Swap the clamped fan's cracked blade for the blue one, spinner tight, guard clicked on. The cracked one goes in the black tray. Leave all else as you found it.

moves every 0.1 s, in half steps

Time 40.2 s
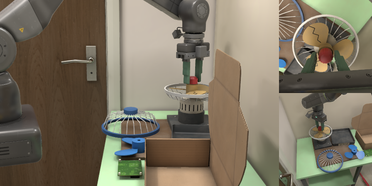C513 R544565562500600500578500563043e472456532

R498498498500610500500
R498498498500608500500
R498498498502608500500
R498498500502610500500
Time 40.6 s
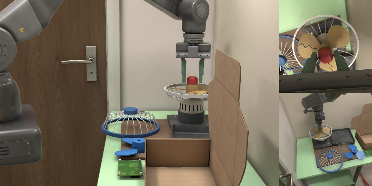C513 R544565562500600500597500476043e472456531

R500498498500610500500
R500498500500610500500
R498498500500610500500
R498498498500608500500
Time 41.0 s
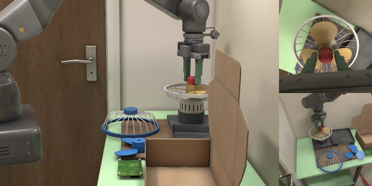C513 R544565562500600500547500412043e472456532

R498498498500608500500
R498500498502610500500
R498500498502610500500
R498498498500610500500
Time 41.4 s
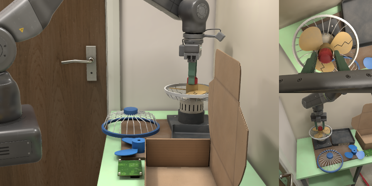C513 R544565562500600500467500405043e472456531

R498498500500608500500
R498498500500608500500
R498498498500610500500
R498498498500610500500
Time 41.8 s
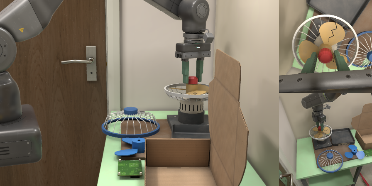C513 R544565562500600500413500451043e472456532

R498498498502610500500
R500498500502610500500
R500498498500608500500
R498498498500600500500
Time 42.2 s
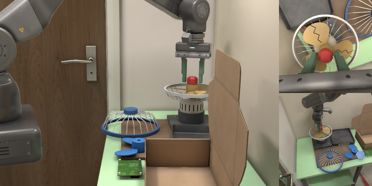C513 R544565562500600501405500531043e472456531

R498498498500564500500
R498498500
hold
R498500498500500500460
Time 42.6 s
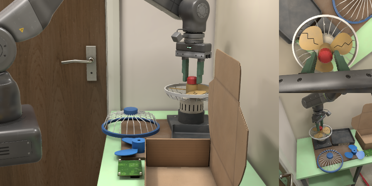C513 R544565562500600500423500564043e472456532

R498498498500500500460
R498498498500500500460
R498498500500500498460
R498498500500500498490
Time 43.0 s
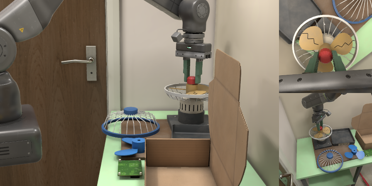C513 R544565562500600500424500565032e472456531

R498498500500500500490
R498498498500500500490
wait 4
R498498500500454500500
R498498500500408500500
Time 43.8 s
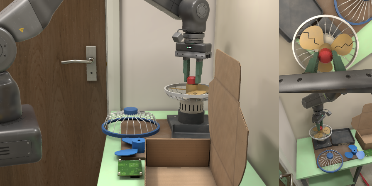C513 R544565562500600500416500554032e472456531

R498498500500392500500
R498498500500390500500
R498498500500390500500
R498498500500392498500
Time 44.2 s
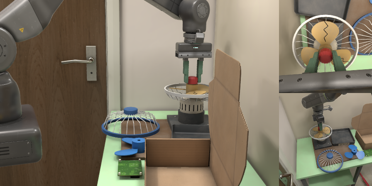C513 R544565562500600500403500474032e472456531

R498498500500392498500
R498498498500390498500
R498498498500390498500
R498498500500390498500
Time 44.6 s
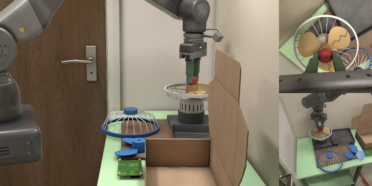C513 R544565562500600500453500412032e472456532

R498498500500390498500
R498498500500390498500
R498498500500392500500
R498498498500392500500
